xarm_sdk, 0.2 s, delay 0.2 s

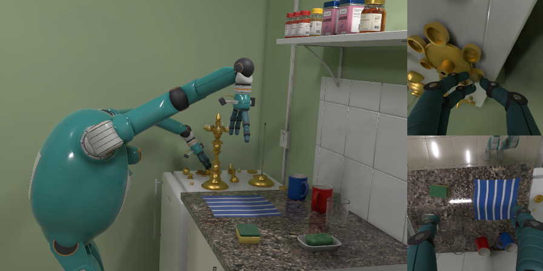R 510 -321 367, 0 0 -100, 0 100 0, 126, tips 0 -75 146, 12 74 147, -12 74 147. L 628 574 31, 54 -17 -82, 1 98 -20, 11, tips 0 17 145, 12 -19 147, -12 -5 144. Base. Camera -9 -1883 633, 24 96 -17, 97 -23 4
right.set_servo_cartesian([510.1, -321.1, 366.8, 180.0, 0.0, -180.0])
right.set_gripper_position(850)
right.move_thumb(0.0, -74.9, 145.6)
right.move_index(11.5, 73.6, 146.7)
right.move_middle(-11.5, 73.7, 146.7)
left.set_servo_cartesian([628.4, 574.1, 30.9, -166.2, 32.0, -173.1])
left.set_gripper_position(77)
left.move_thumb(0.0, 16.7, 145.0)
left.move_index(11.5, -18.7, 147.1)
left.move_middle(-11.5, -5.2, 143.8)
base.move(0.0, 0.0, 0.0)

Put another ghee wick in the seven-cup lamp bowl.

right.set_servo_cartesian([510.1, -321.1, 367.0, 180.0, 0.1, -180.0])
left.set_servo_cartesian([628.5, 574.2, 31.2, -166.2, 32.0, -173.0])
left.set_gripper_position(182)
left.move_thumb(0.0, 22.7, 145.0)
left.move_index(11.5, -21.7, 146.1)
left.move_middle(-11.5, -20.2, 145.8)
base.move(0.0, 0.2, 0.0)
